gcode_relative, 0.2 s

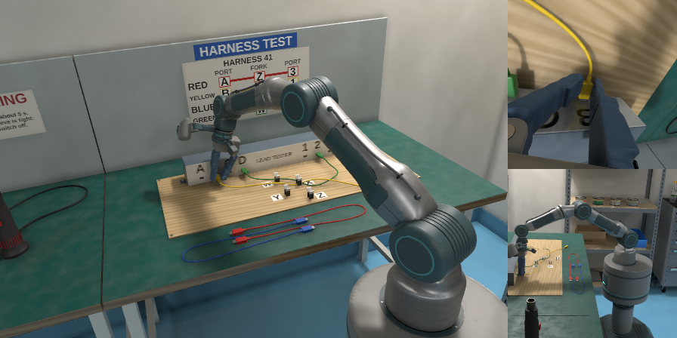R 713 277 36, 1 28 -96, 5 96 28, 16. Base. Camera -435 517 679, 84 -28 -47, -35 -94 -7

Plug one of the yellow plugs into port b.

G91 G1 X4.9 Y0.2 Z-0.2 A0.0 B0.0 C0.0 S12.6
